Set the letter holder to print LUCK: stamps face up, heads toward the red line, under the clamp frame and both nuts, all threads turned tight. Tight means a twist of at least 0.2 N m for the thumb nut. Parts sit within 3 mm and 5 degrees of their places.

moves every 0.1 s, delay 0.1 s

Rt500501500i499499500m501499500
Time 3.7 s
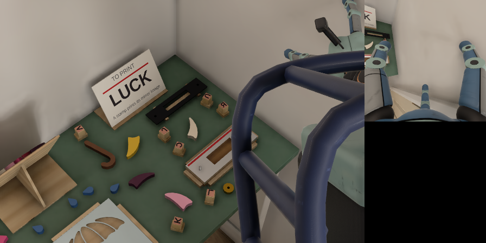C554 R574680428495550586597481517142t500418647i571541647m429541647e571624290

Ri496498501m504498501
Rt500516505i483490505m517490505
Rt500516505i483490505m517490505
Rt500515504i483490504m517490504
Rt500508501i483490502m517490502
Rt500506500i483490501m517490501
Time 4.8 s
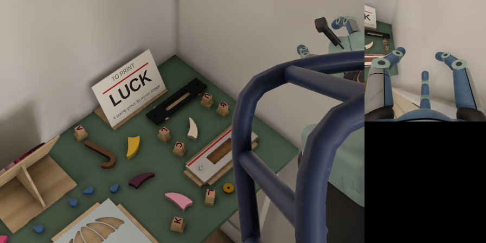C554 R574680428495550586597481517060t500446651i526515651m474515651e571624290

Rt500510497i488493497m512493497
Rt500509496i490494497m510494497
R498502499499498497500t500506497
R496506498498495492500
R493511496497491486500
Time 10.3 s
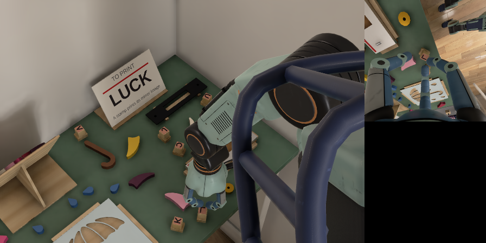C554 R515771389500600495483495402026t500460646i510506647m490506647e546631362

R492518491498500506500
R496514495
hold
R499502499
R500500500
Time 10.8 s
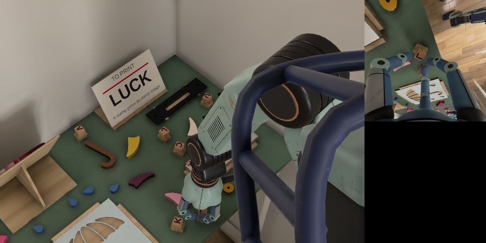C554 R512778386494600492483492402026t500460646i510506647m490506647e541635366

hold
R500501501
R498509500
R497517500
R497519501
R499517501
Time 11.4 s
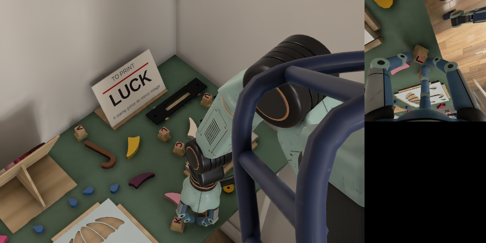C554 R511783386494600492483491402026t500460646i510506647m490506647e539638368

R500509500
hold
R500502499t500500501
Rt500500502
Rt500502502i495497499m505497499
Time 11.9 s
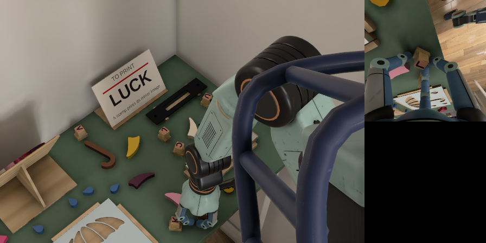C554 R511786386494600493483492402026t500461646i510506647m490506647e536641370

Rt500512502
Rt500512502i495497498
R500503499t500513501i494495497
Rt500518498i493492495
Rt500523494i491489493
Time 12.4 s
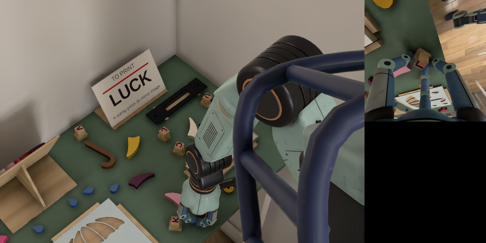C554 R511785387494600495483494402019t500465650i507506647m493503646e537640370

Rt500526491i491486492
Rt500526490i491482490m502500499
Rt500521490i494484492
Rt500497501i500501501
Rt500492503i502504502
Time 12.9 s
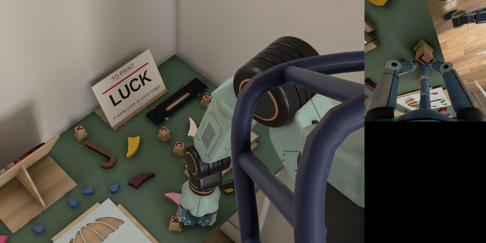C554 R511786386494600493483492402002t500486643i503497643m492504647e536641370

Rt500490503i502505502
Ri501505502
Rt500488500i505507502m497501500
Rt500487499
Rt500489497i504504501
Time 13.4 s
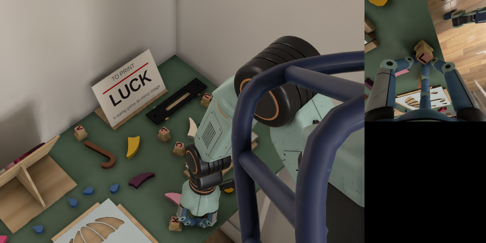C554 R511786386494600493483492402013t500474645i507503646m492505646e536641370

Rt500489497
Rt500488499
Rt500494503
Rt500499504
Rt500503503
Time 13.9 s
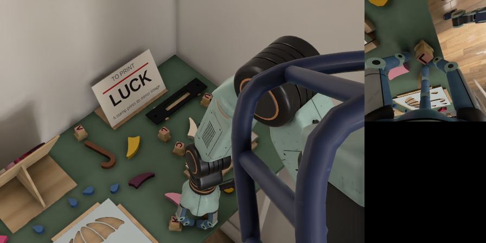C554 R511786386494600493483492402027t500458644i510506646m490506647e536641371

Rt500505503
Rt500506503
Rt500507503
Rt500507501
Rt500506499
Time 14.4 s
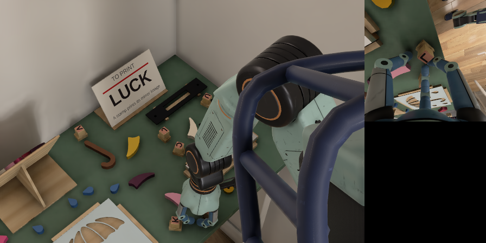C554 R511785387494600494483493402025t500462649i510506646m490506647e537640370

R499502498t500504496
R500493498t500499495
R500482499498502500500t500494495
R500477500498511500500t500495500
R500479501499521498500t500498502
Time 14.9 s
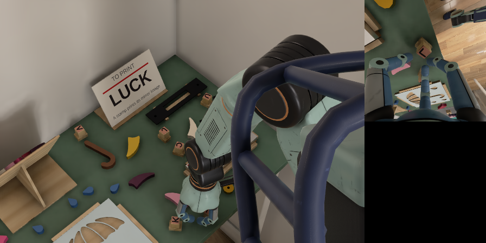C554 R511780386494600493480492402025t500461643i510506646m490506647e539638368

R500487502499533497500t500500503
R500496503498542496500
R500500503499548497500
R500501504500551497500
R501500503500552498500
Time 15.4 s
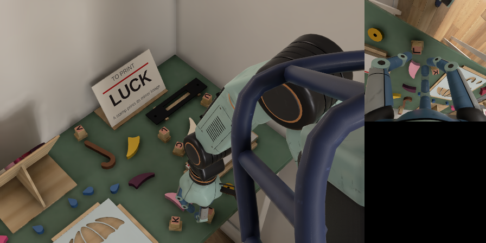C554 R511776388495600496420493441026t500461647i510506646m490506647e542634364

R501500503500550500500
R501500503500550500500
R501500503500551500500
R500500503499552500500
R500500503498552500500
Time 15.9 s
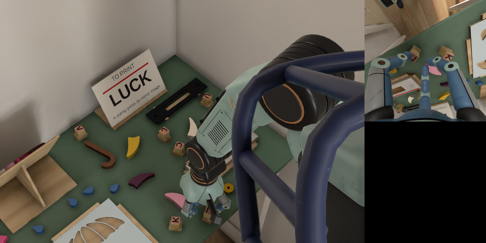C554 R512776389494600501405494531026t500461647i510506646m490506647e542634364

R500500504497552499500
R500500504497551498500
R500500503497550497500
R500500503497549497500
R500500503498543496500
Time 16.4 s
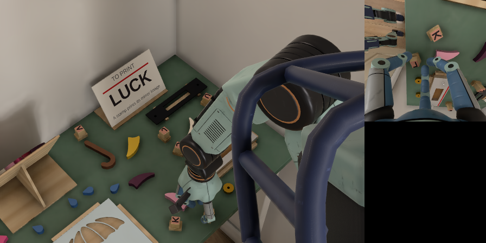C554 R512776391499600500470500595026t500461647i510506646m490506647e541635364

R500501503498535496500
R500505502499523497500
R500509501499512498500
R500507500500505499500
hold
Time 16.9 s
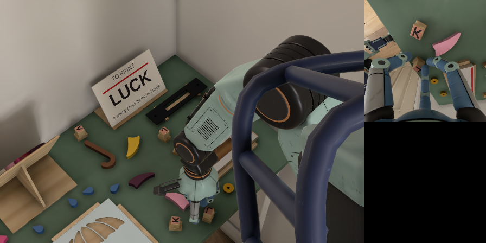C554 R512778392504600497517503598026t500461647i510506646m490506647e538638367

hold
R501495499500495501500
R501491499500489501500
R502493499501478502500
R503498498501466502500
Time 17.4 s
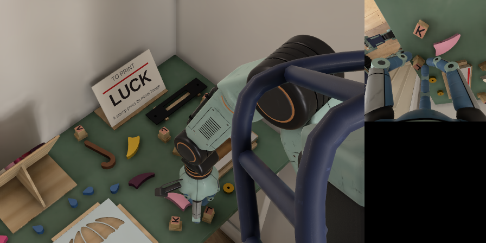C554 R512776392503600498505502600026t500461647i510506646m490506647e540636366

R504500497502458502500
R504500497502452502500
R504499497502450501500
R504500497502451500500
R503500497501450500500
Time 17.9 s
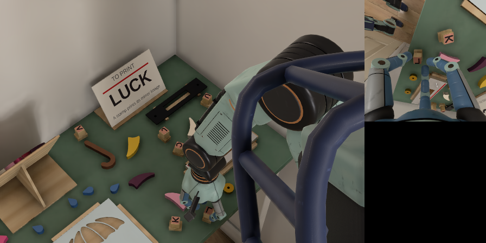C554 R514776391500600502430499571026t500461647i510506646m490506647e542634364

R503500497501450499500
R504500497500450498500
R504500497500450497500
R503500497499450497500
R503500497498450497500
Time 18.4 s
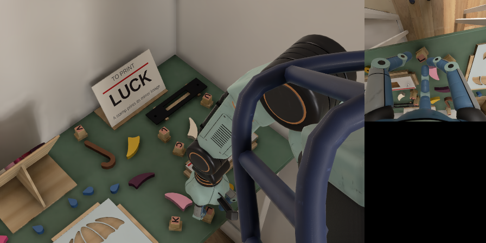C554 R516776389500600502401501486026t500461647i510506646m490506647e543633363

R503500497497450496500
R503500498496453496500
R503500498496459496500
R503501498496467497500
R501505499497478498500
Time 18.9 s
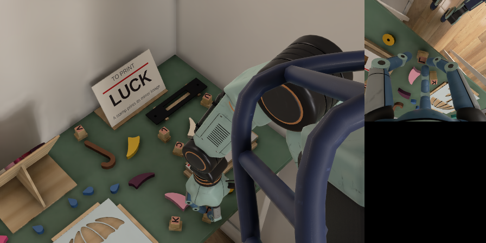C554 R518776387507600498445502416026t500461647i510506646m490506647e542634364

R501508499498488499500
R500505500499495499500
Rm498502502
R501503500m496504504
Rm496505504
R501504499500500500500
R497508498m494506504
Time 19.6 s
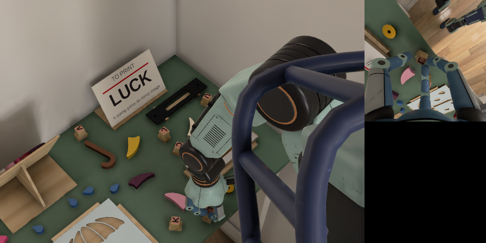C554 R518777387509600496460500408024t500461647i510506646m492504645e540635365

R492512497500499499500m492507505
R493519498m490509506
R495524498m487512507
R499525499499500500500m488511509
R503524499m488510510
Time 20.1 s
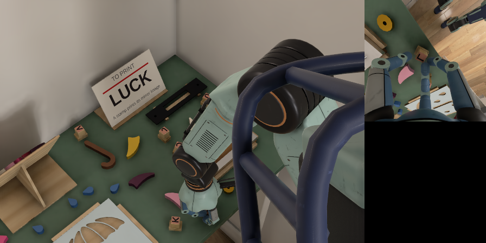C554 R514781387509600498462501407022t500461647i511506647m504498633e536638366

Rm489509510
Rm489506507
Ri499499500m495500504
Ri499498501m498498503
Rt500509501i493495499m505495501
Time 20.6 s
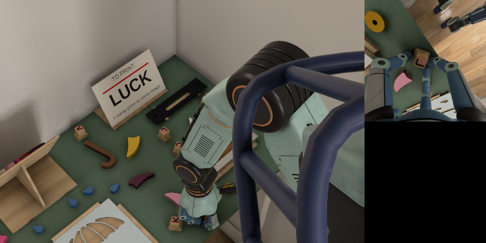C554 R515786387509600497462501407026t500461646i510506646m490507644e533642369

Rt500513501i493495499m506495500
R500503500i492494499m504497501
Rt500511500i491492496m502499500
Ri490489493
Ri491489493
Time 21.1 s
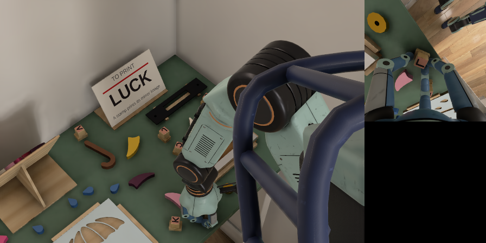C554 R515786387509600497462501407018t500464649i507506648m493503646e533642369

Ri495489494
Ri498489495
Ri501489495
Ri502489496
Ri501488495
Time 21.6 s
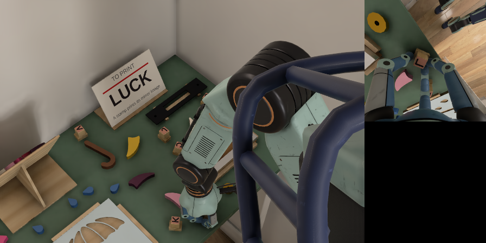C554 R515786387510600498462502407018t500464649i507505647m493503646e533642368

Ri497488494
Ri491488492
Ri488489491
Rt500502500i489491492m495503501
Rt500491500i490493493
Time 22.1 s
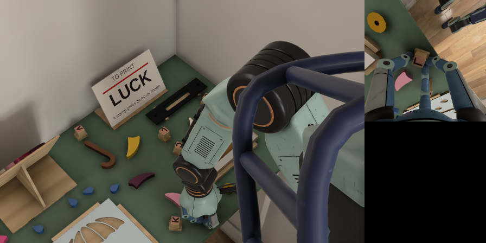C554 R515786387510600498462502407019t500464649i509504646m495503646e533642368

Rt500485499i493494495
Rt500482498i499496498
Rt500480498i506500503
Rt500486499i507505504m499502501
Rt500501501i505506504m497503503
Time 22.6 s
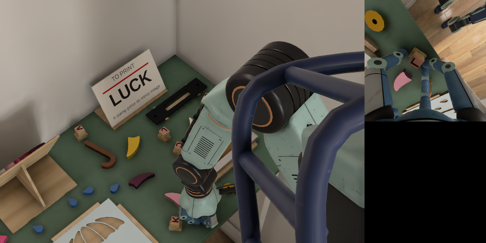C554 R515786386509600497463501407030t500447647i505500643m491505645e533642369

Rt500512502m496503504
Rt500515502m496502504
Rt500520501m494502504
Rt500521499m493501504
Rt500522498m491501503
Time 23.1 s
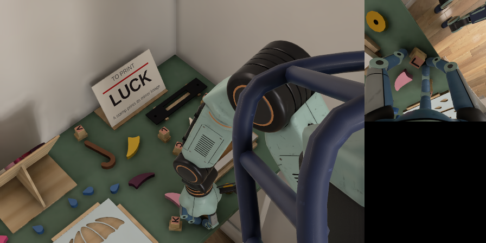C554 R515786387509600497462501407030t500452649i509506646m491506647e533642369

Rt500520497m491500503
Rt500509498i501499500m490500502
Rt500498499i500496499m489500502
R500499500
R500490500
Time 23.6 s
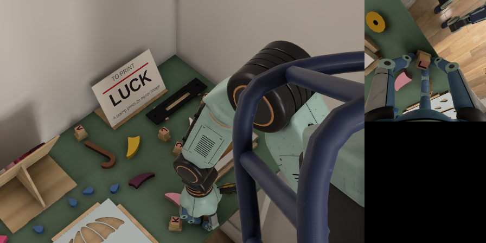C554 R515786387509600497462501407023t500468648i511509647m489505646e533642369

R500481500t500487501i498497499m506502499
R501477499500501501500t500481502i497497499m509501498
R501484499501500502500t500480501i497498499m508500498
R500496500501500503500t500499500i499500500
R500503500501500503500t500510498i501501500
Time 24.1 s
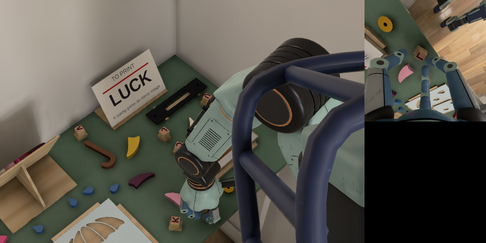C554 R515778386507600497462500407034t500447649i509504646m489507647e539636364

Rt500514498i501502501
R500501500t500509498
R500500500
R500493500
R500484500t500501500
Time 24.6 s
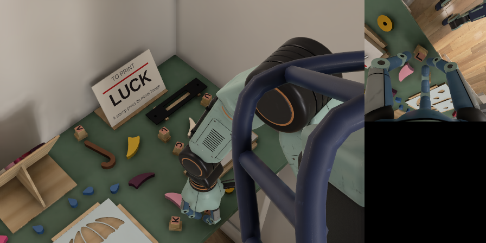C554 R515778386505600498462500407026t500460647i510506647m490506647e540635364

R501478499500501500500
R503476499500503500500
R505485500500506500500
R508501501499508500500
R506512501499506500500
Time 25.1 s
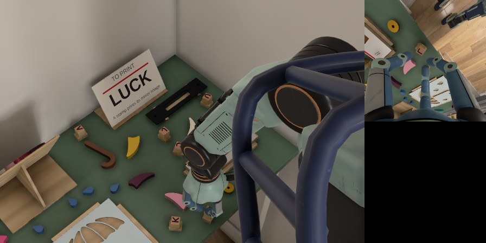C554 R516769386504600499458501409026t500460647i510506647m490506647e546630359

R503515501500503499500
R500511500
hold
hold
R500508501
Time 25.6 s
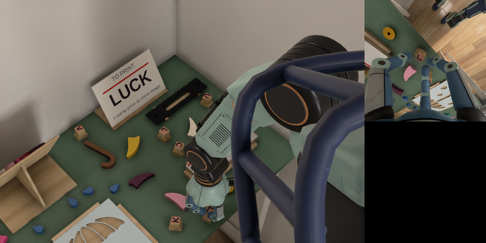C554 R518774387505600498453500412026t500460647i510506647m490506647e543633362

R499516501
R498517501
R499514500
R500509500
hold
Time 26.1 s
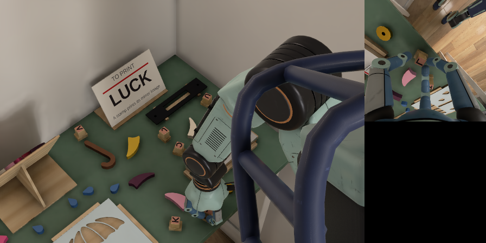C554 R518781387505600498453500412026t500460647i510506647m490506647e539637366

hold
hold
Rt500515500i496497499m505497499
hold
hold
Rt500506499i497498498
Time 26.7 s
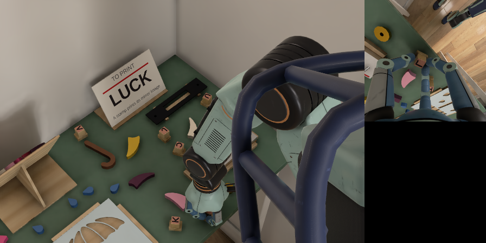C554 R518781387505600498453500412015t500471647i508505647m493505646e538637367

Rt500509498i495497497m504496498
Rt500511497i493495496m505494497
Rt500513495i492493494m507493495
Rt500514494i491491493m508491494
Rt500516494i490490492m509490493
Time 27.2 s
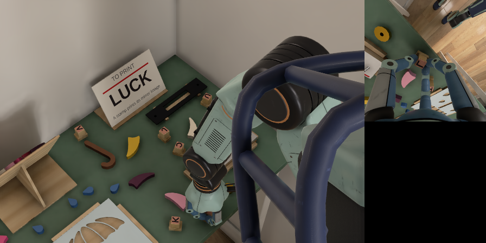C554 R518781387505600498453501412013t500474648i507505646m493505647e538637367

Rt500516493i490488492m510488492
hold
hold
R500490500
R500477500500501500500
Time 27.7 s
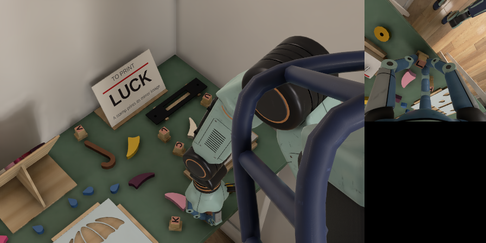C554 R518781387505600498453500412012t500474647i506504646m494504646e538637367

R502461503500504501500
R503453508500509501500
R506461520502520502500
R509475531504531504500
R511489537507536507500
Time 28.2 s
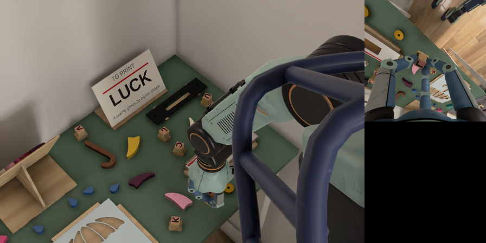C554 R519763391502600499439501421012t500474647i506504646m494504646e551627357

R512497539510538510500
R512500538511539512500
R512500538511539513500
R512500538510539512500
R512501539506539511500
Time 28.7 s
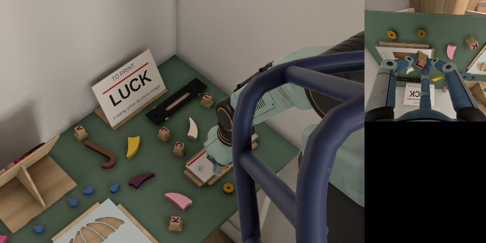C554 R524760412489598518403493479011t500474647i506504646m494504646e557626359

R511500540501538510500
R511501540495537507500
R510505539489536504500
R509510535485532501500
R506521527483524498500
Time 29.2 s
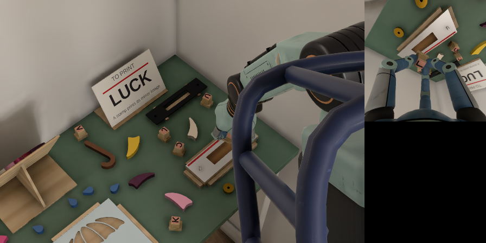C554 R530761433491597522414481548011t500474647i506504646m494504646e556631369

R504529518483516496500
R502527509487508497500
R500519503492503498500
R500510500496500499500
hold
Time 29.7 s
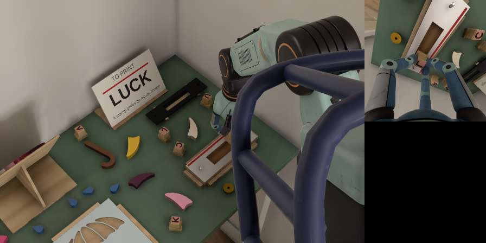C554 R533773441500600497430502572011t500474647i506504646m494504646e552645387

hold
hold
R500501500
R500503501499501500500
R500504501
R500504501499500499500
